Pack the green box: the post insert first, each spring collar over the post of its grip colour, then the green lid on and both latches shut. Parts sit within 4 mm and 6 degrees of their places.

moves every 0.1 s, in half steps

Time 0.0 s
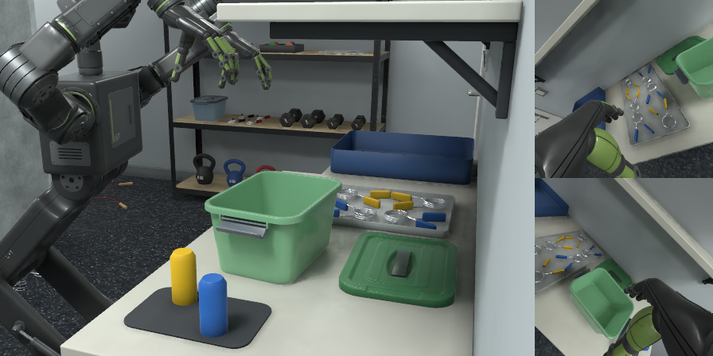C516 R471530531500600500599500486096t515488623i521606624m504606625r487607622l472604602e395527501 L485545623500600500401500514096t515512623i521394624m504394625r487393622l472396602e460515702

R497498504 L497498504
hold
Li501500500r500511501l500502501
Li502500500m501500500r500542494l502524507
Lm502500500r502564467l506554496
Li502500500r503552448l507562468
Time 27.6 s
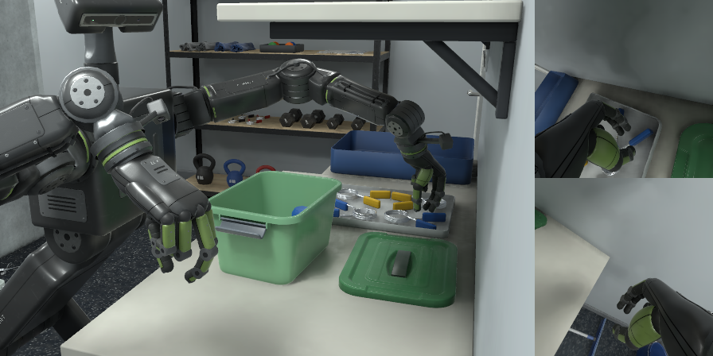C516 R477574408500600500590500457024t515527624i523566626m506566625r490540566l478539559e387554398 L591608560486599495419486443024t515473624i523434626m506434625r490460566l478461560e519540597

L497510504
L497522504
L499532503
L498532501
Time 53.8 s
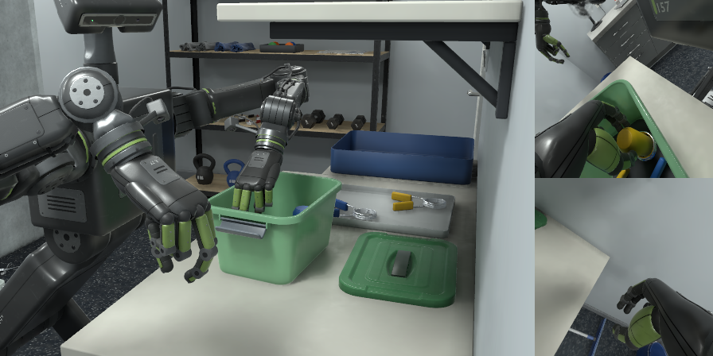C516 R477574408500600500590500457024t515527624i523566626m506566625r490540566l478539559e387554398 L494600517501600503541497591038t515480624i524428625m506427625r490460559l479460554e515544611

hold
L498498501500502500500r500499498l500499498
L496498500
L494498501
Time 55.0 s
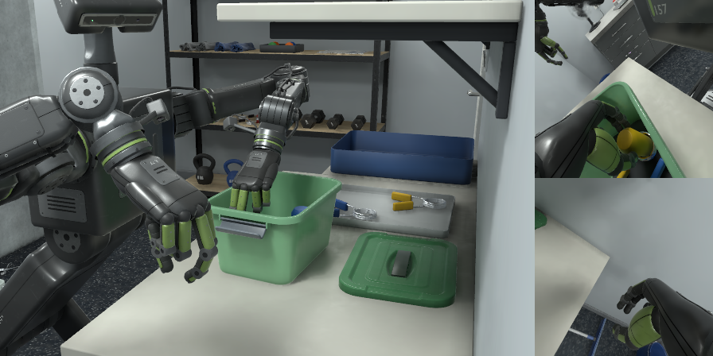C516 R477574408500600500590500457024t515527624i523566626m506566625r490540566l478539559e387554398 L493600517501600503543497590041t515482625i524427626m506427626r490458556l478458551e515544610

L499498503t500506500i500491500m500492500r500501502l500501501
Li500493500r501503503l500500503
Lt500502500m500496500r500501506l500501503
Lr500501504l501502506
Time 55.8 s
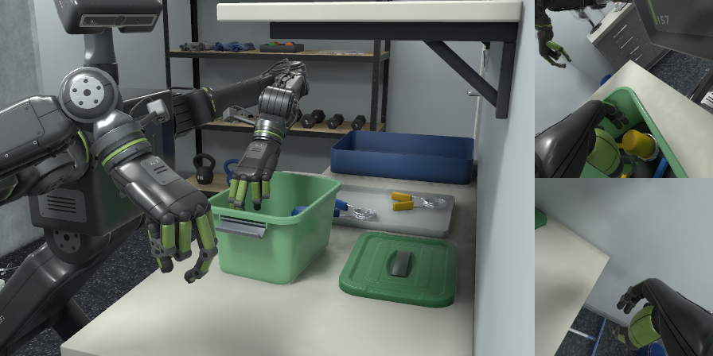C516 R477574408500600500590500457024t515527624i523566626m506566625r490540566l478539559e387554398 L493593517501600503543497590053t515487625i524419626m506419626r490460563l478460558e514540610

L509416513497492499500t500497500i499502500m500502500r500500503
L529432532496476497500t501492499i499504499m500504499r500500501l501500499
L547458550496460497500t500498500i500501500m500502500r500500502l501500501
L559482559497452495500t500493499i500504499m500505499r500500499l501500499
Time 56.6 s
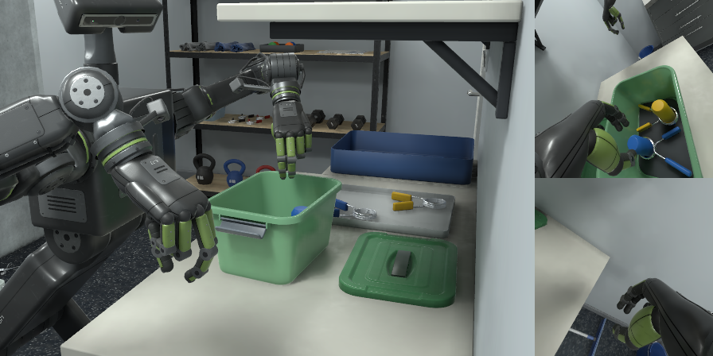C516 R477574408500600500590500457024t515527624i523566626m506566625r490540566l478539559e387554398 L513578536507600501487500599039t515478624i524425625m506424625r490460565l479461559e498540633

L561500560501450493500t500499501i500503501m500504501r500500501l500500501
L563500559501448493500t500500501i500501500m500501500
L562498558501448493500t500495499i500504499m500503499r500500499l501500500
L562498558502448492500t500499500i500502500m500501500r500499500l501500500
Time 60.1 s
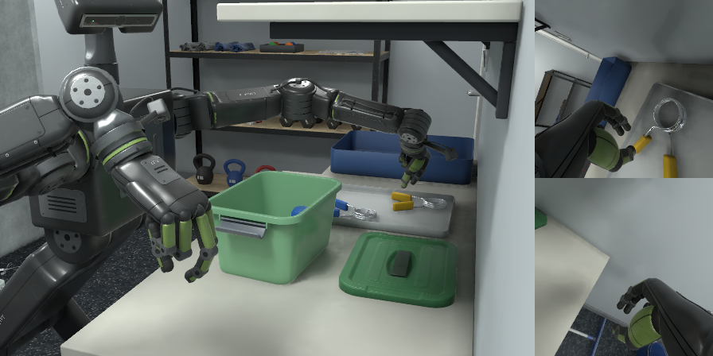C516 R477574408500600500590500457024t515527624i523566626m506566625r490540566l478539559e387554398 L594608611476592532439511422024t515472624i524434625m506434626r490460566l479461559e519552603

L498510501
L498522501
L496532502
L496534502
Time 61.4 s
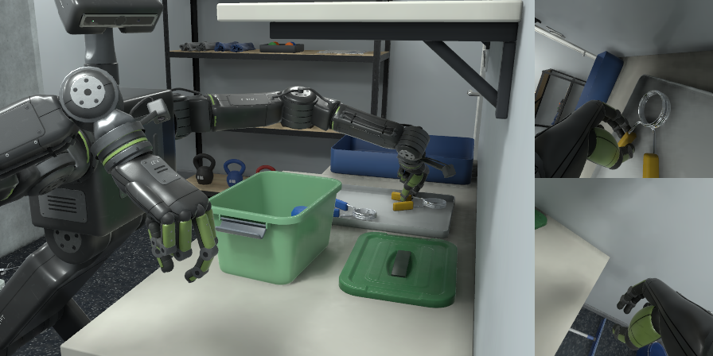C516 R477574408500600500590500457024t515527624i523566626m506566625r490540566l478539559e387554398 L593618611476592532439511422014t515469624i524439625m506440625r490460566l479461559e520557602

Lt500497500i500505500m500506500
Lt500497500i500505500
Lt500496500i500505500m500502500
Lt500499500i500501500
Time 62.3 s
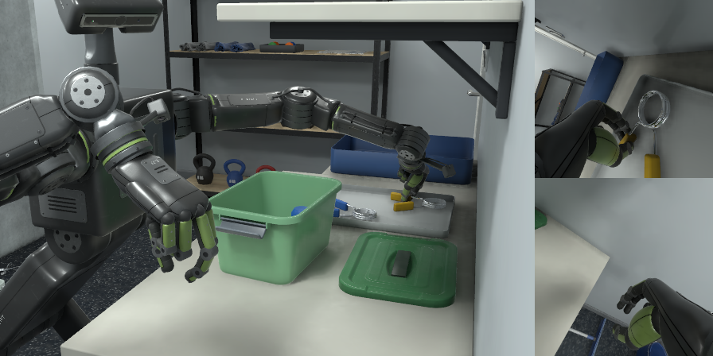C516 R477574408500600500590500457024t515527624i523566626m506566625r490540566l478539559e387554398 L593618611476592532439511422005t515465624i523444625m507445625r490460563l479461557e520557602

Li498513495r500500497l501499498
Lr500500497l501499498
Lr500500497l500500498
hold
L498486501r500499497l500500498
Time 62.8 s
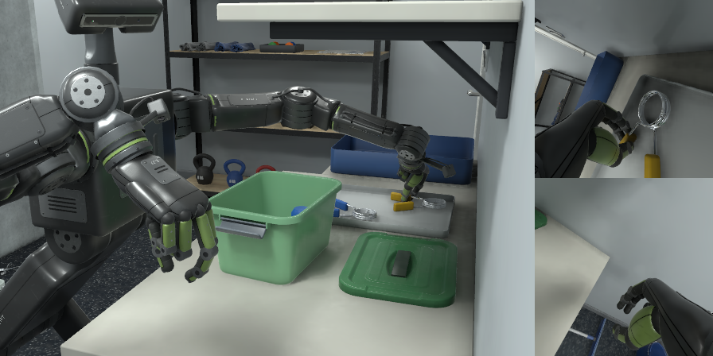C516 R477574408500600500590500457024t515527624i523566626m506566625r490540566l478539559e387554398 L593618611476592532439511422005t516465624i525444625m507445625r491460559l479460553e520557602

L498468501
L492448493500508500500e491466518
L478432480500522500500m499513494r499499499l500499499e483450541
L466430466500534500500
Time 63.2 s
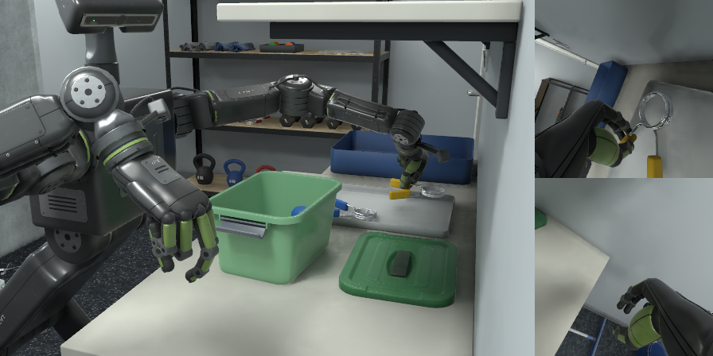C516 R477573408500600500590500457024t515527624i523566626m506566625r490540566l478539559e387554398 L591606607480592534430511429005t516465624i524444625m507445625r490459557l479459552e517550607

L456442455500546500500
L453452450500552500500r500499499l500499499
L452456448500552500500
L452456448500552500500
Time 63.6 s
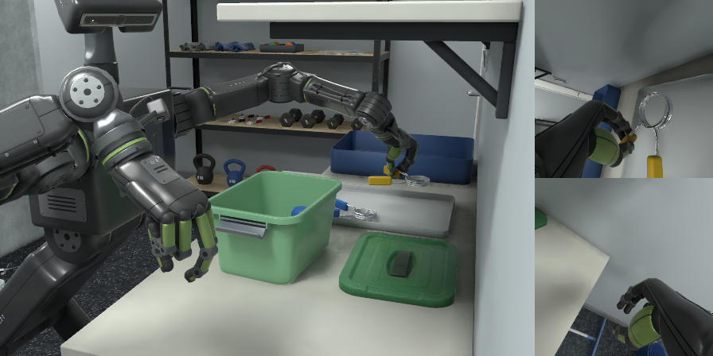C516 R477573408500600500590500457024t515527624i523566626m506566625r490540566l478539559e387554398 L582596596495592540409512460005t516465624i525445625m508445625r490458556l478458551e509544621

L453456450500552500500
L453454450498554501500
L453454450498554501500e467490536
L451456451498552501500e469490530
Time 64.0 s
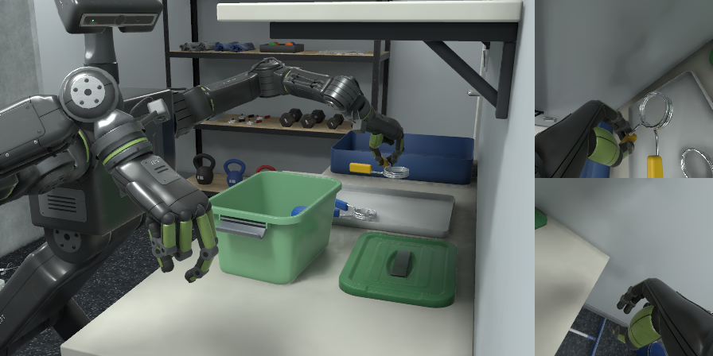C516 R477574408500600500590500457024t515527624i523566626m506566625r490540566l478539559e387554398 L572586585511592539401512500005t516465624i525445625m508445625r490458556l478458551e502542630

L450460449501552502500
L451464451501552502500
L452466448498552501500
L452474448498552501500
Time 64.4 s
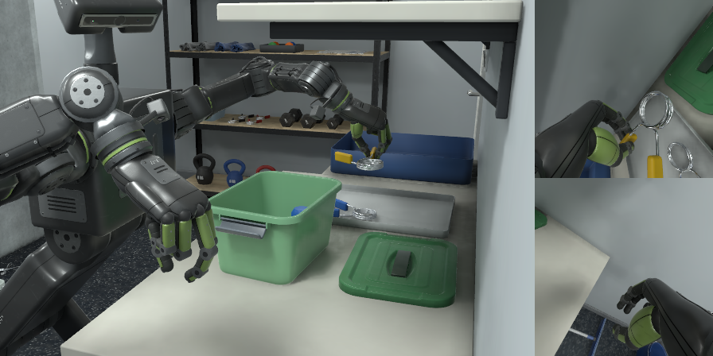C516 R477573408500600500590500457024t515527624i523566626m506566625r490540566l478539559e387554398 L562579573525591532409512539005t516465624i525445625m508445625r490458556l478458551e496542636

L450478448498552501500
L449484446499552503500
L448490444501554502500
L448496444500554500500e489500508
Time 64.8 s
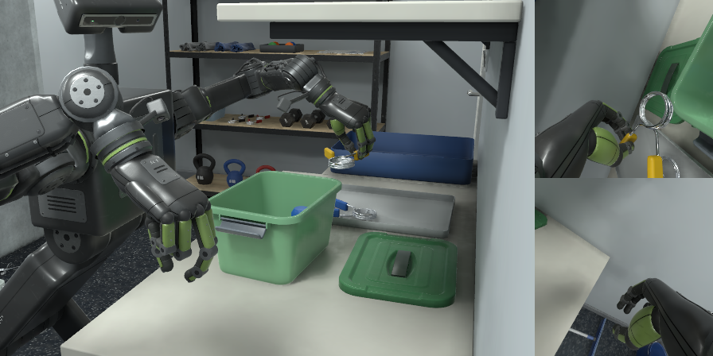C516 R477573408500600500590500457024t515527624i523566626m506566625r490540566l478539559e387554398 L552576560536591520431511572005t516465624i525445625m508445625r490458556l478458551e492544639

L448498444498552501500
L449498443498552501500
L449500443499552503500
L449500441501552502500
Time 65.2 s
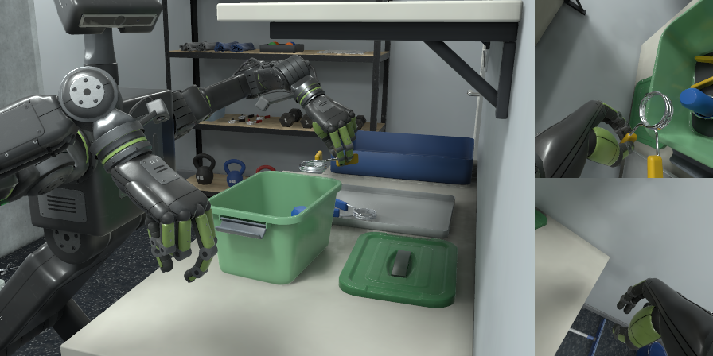C516 R477573408500600500590500457024t515527624i523566626m506566625r490540566l478539559e387554398 L540576547540592504465511593005t516465624i525445625m508445625r490458556l478458551e492543639

L449498441500554500500
L449500443498554501500
L450498445499552503500e519486481
L449498443501552502500e524480473
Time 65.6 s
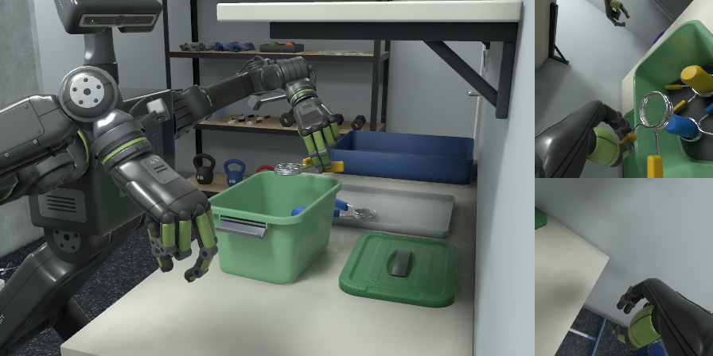C516 R477573408500600500590500457024t515527624i523566626m506566625r490540566l478539559e387554398 L529576533538592488504511599005t516465624i525445625m508445625r490458556l478458551e496542636

L449500443500554500500
L449500443500554500500
L451498442500552500500
L451498442499552503500
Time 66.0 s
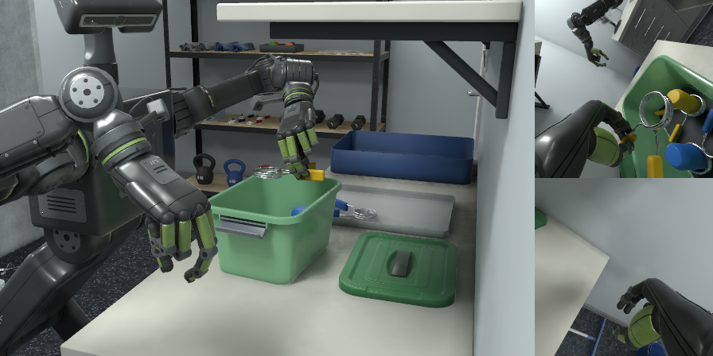C516 R477574408500600500590500457024t515527624i523566626m506566625r490540566l478539559e387554398 L518576519531592475542511590005t516465624i525445625m508445625r490458556l478458551e503539627

L449500443499554503500
L452498444500552500500e542498435
L456498446500548500500e539498432
L461500457500542500500e532504440
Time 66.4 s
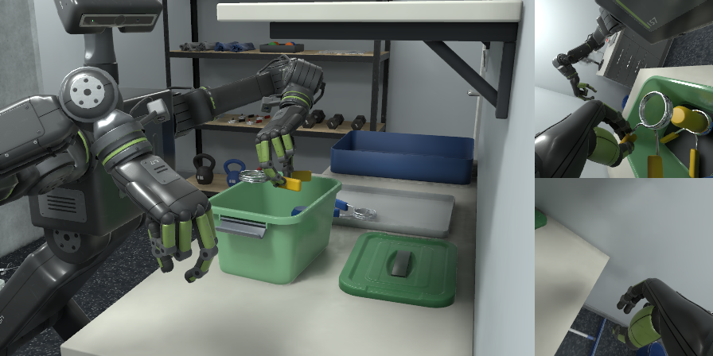C516 R477574408500600500590500457024t515527624i523566626m506566625r490540566l478539559e387554398 L508576506518592465573511568005t516465624i525445625m508445625r490458556l478458551e513539613

L471502470500530500500
L483500484500518500500
L494500497
hold
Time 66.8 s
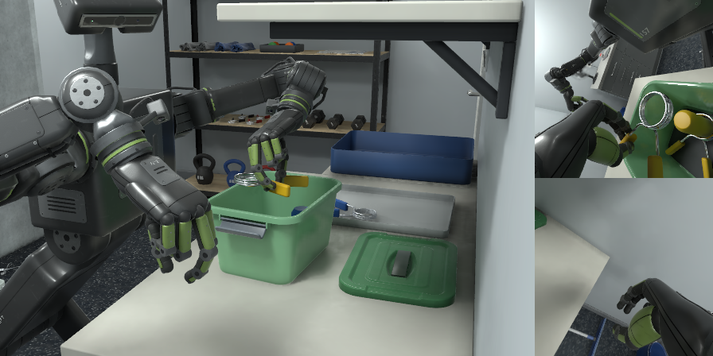C516 R477574408500600500590500457024t515527624i523566626m506566625r490540566l478539559e387554398 L505577503514592464580511559005t516465624i525445625m508445625r490458556l478458551e516541606

hold
hold
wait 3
L500498504
hold
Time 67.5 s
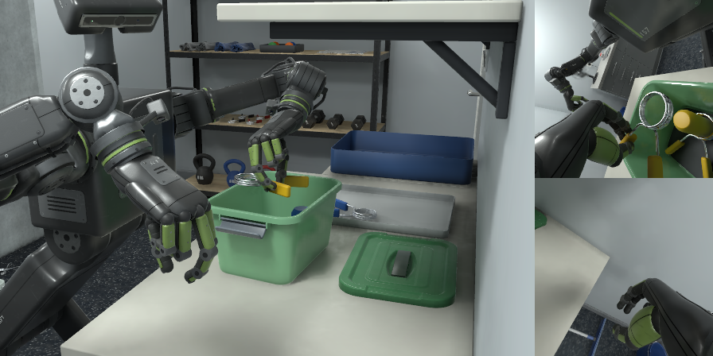C516 R477574408500600500590500457024t515527624i523566626m506566625r490540566l478539559e387554398 L505577503514592464580511559005t516465624i525445625m508445625r490458556l478458551e516541606

hold
hold
L499518503
L499540503
L499558503t503473488r500499500e504524507
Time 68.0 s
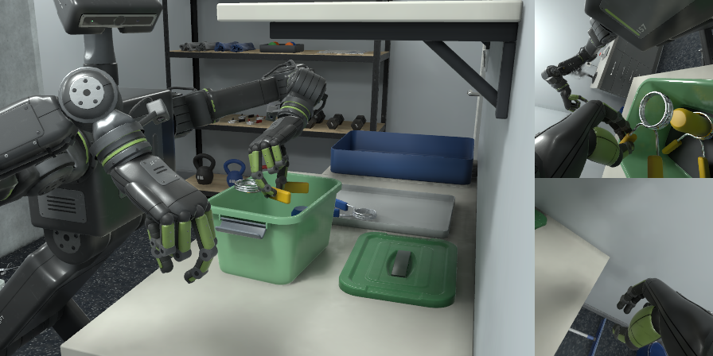C516 R477574408500600500590500457024t515527624i523566626m506566625r490540566l478539559e387554398 L505582503514592464580511559005t516465624i525445625m508445625r490458556l478458551e517543607

L499568503e504526500
L499564503e504524503
L497554504
L498550501
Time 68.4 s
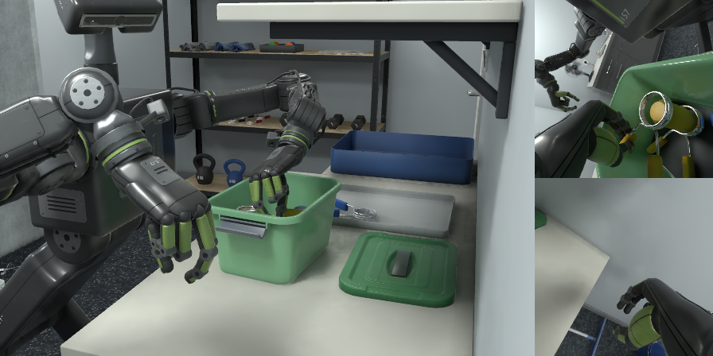C516 R477574408500600500590500457024t515527624i523566626m506566625r490540566l478539559e387554398 L505596503514592464580511559005t516465624i525444625m508445625r490457556l478458551e518549607

L498552501
L498550501
L499546503
L499538503e502514499
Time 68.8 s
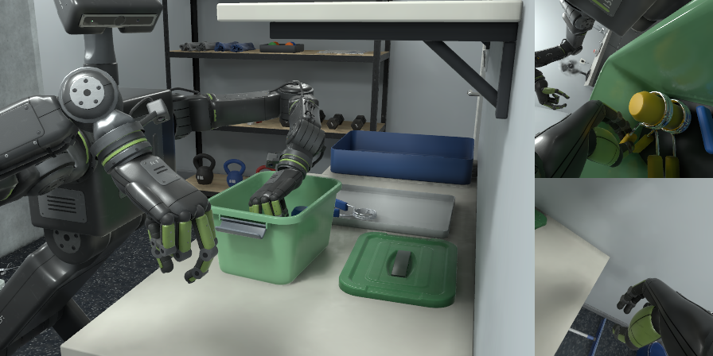C516 R477574408500600500590500457024t515527624i523566626m506566625r490540566l478539559e387554398 L505607503514592464580511559005t516465624i525444625m508445625r490457556l478458551e518555606

L499528503e501508502
L499514503e501504497
hold
hold
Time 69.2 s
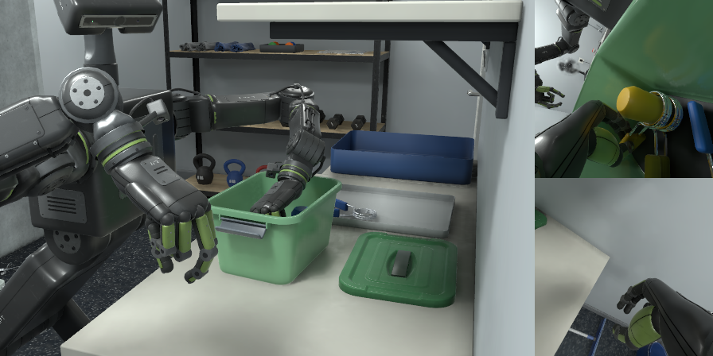C516 R477574408500600500590500457024t515527624i523566626m506566625r490540566l478539559e387554398 L505611503514592464580511559005t516465624i525444625m508445625r490457556l478458551e519556606

hold
L499498503498500501500t502480492i497509496m498510495
Lt501493498i499503499m499503499
Lt500501500i500499500m500499500
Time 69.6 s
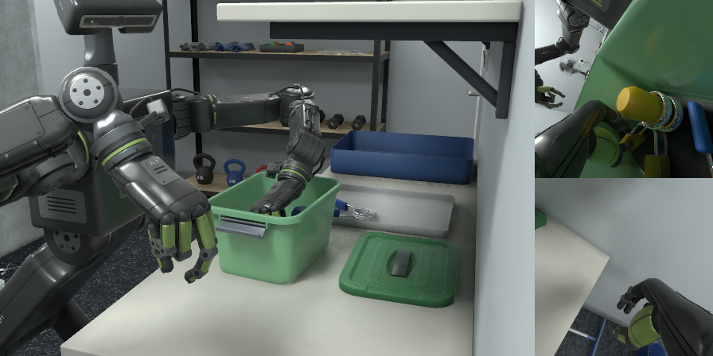C516 R477574408500600500590500457024t515527624i523566626m506566625r490540566l478539559e387554398 L505611503514592463580512559007t516466624i524444625m507444626r490457556l478458551e518556606

Lt500503500i501497500m501497500
Lt500505500i500495500m501495500
Lt500506500i500493500m500491499r500502503l500502504
Lt499503500i499495500m499493500r500503504l500501503
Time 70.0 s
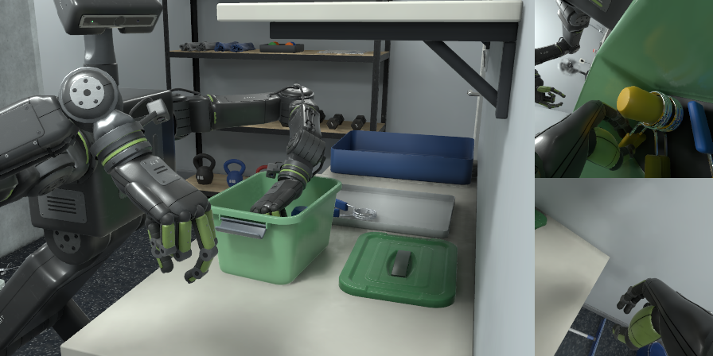C516 R477574408500600500590500457024t515527624i523566626m506566625r490540566l478539559e387554398 L505611503514592463580512559019t516471624i524438625m508437625r490458558l478459553e518556606

Lt499500500m498497500r500501505l501502506
L499496503r500501503l500501503
L499478503l500500503
L497454504r500500502l500500502
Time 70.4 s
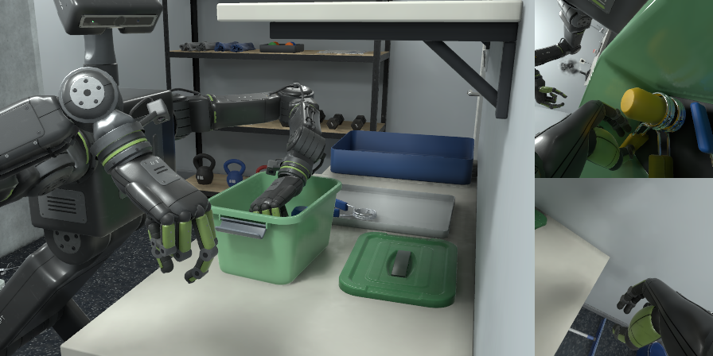C516 R477574408500600500590500457024t515527624i523566626m506566625r490540566l478539559e387554398 L505608503514592463580512559019t515471624i524436625m506436626r490460562l478460557e518556606

L496426502r500500502
L497406504e495454503
L497394504r500500502l500500501e493446504
L503396510r500500502e491454505
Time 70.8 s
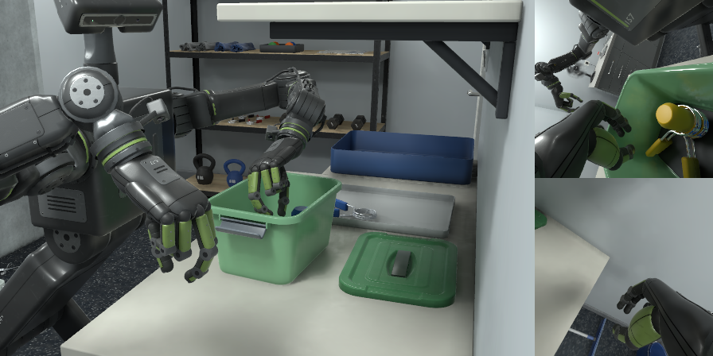C516 R477574408500600500590500457024t515527624i523566626m506566625r490540566l478539559e387554398 L505588503514592463580511559019t515470624i524436625m506436626r490460564l478460558e517546607

L516424539504500500500r500500502e485474526
L534454573507500501500t500501500i500499500m500499500r500500502l501500501e476492549
L544478592510500502500l501501501e471506561
L548492599511500503500i500499500e469508557
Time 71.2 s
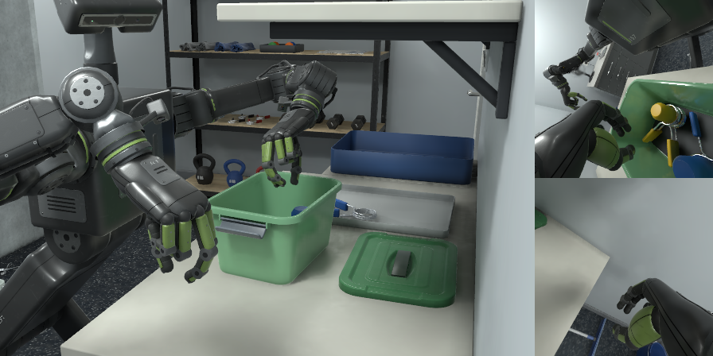C516 R477574408500600500590500457024t515527624i523566626m506566625r490540566l478539559e387554398 L512579519514594468580509560021t515471624i524436625m506435626r490460566l479461560e512544616

L548500599513500502500
L548500599512500501500t500501500i500499500m500499500
L548500599512500501500
L549500601513502502500i500499500e475508534
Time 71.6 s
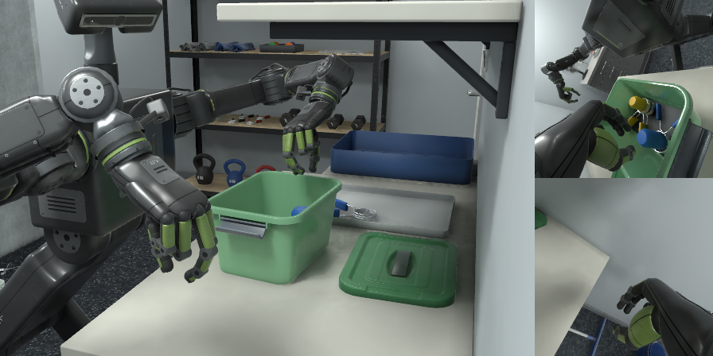C516 R477574408500600500590500457024t515527624i523566626m506566625r490540566l478539559e387554398 L523579541512596476580505560023t515472624i524435625m506434626r490460566l479461560e505547627

L548504599513502502500e477502528
L548510599513500500500e479504525
L549522596513500500500e482508521
L547532593514502501500m500499500
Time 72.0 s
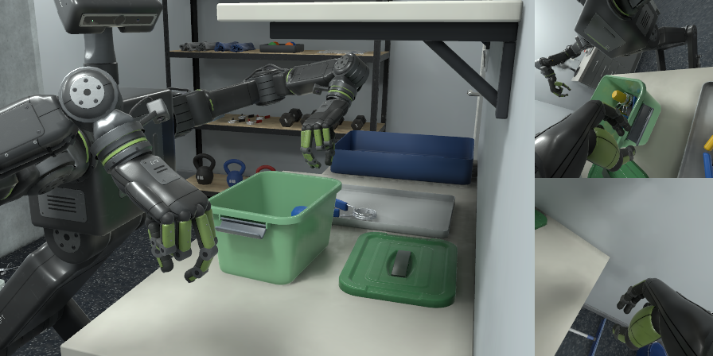C516 R477574408500600500590500457024t515527624i523566626m506566625r490540566l478539559e387554398 L533582562511598484580501560023t515472624i524434625m506434626r490460566l479461560e500548633

L545546589514502501500
L542556584514500501500
L539564579513502500500
L539568577513502500500
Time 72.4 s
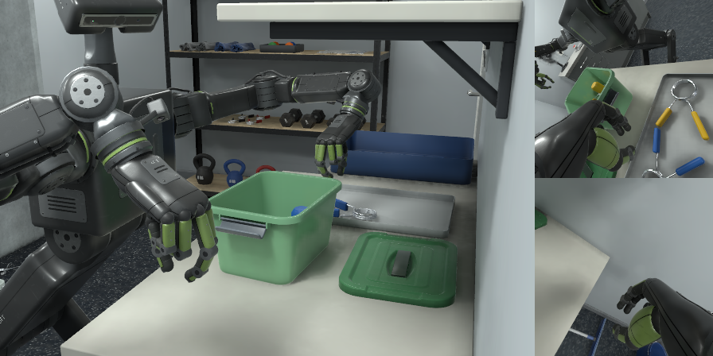C516 R477573408500600500590500457024t515527624i523566626m506566625r490540566l478539559e387554398 L542595581510599494581496559023t515472624i524434625m506433626r490460566l479461560e499552635

L537564573512500501500
L532558565511500499500e502508499
L524544550509502500500e504504495
L516530535e506504494
